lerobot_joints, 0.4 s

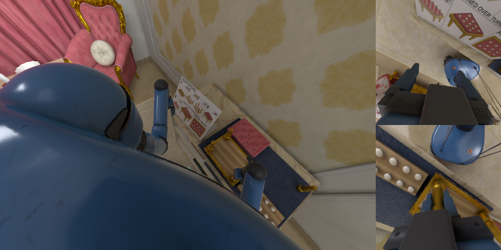R joints -15 -17 121 0 -104 170, 319 -153 134, 0 -1 -100, -41 91 -1, 28. L joints 34 12 102 0 -114 -34, 426 448 200, 0 0 -100, 0 -100 0, 94. Torso joints 803. Base. Camera 82 37 916, 40 28 -87, 57 -82 0
{"right_j1.pos": -14.9, "right_j2.pos": -16.7, "right_j3.pos": 121.1, "right_j4.pos": -0.3, "right_j5.pos": -104.4, "right_j6.pos": 170.4, "right_grip.pos": 30, "left_j1.pos": 33.8, "left_j2.pos": 12.2, "left_j3.pos": 102.3, "left_j4.pos": 0.0, "left_j5.pos": -114.3, "left_j6.pos": -33.7, "left_grip.pos": 100, "t1.pos": 803.1, "forward.pos": 0.0, "left.pos": 0.0, "turn_left.pos": 0.0}

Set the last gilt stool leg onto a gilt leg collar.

{"right_j1.pos": -14.7, "right_j2.pos": -17.0, "right_j3.pos": 120.9, "right_j4.pos": -0.1, "right_j5.pos": -103.4, "right_j6.pos": 170.2, "right_grip.pos": 49, "left_j1.pos": 33.8, "left_j2.pos": 12.1, "left_j3.pos": 102.5, "left_j4.pos": 0.0, "left_j5.pos": -114.4, "left_j6.pos": -33.7, "left_grip.pos": 100, "t1.pos": 803.0, "forward.pos": 0.2, "left.pos": -0.1, "turn_left.pos": 0.0}
